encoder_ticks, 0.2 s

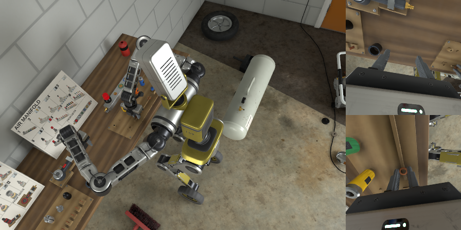R joints 120 -2 -123 107 -65 52 0, 326 37 828, 1 0 -100, -100 -4 -1, 21. L joints 122 73 -110 104 102 -98 30, 399 375 957, 0 0 -100, 0 -100 0, 70. Torso joints 315. Base. Camera -395 591 2234, 32 -40 -86, -88 -46 -12
3416,2023,643,3270,1304,2635,2044,21,3439,2876,798,3229,3203,928,2392,70,315,0,0,2048

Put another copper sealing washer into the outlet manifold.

3427,2033,658,3273,1315,2651,2032,17,3439,2876,798,3230,3203,928,2393,70,315,0,0,2048
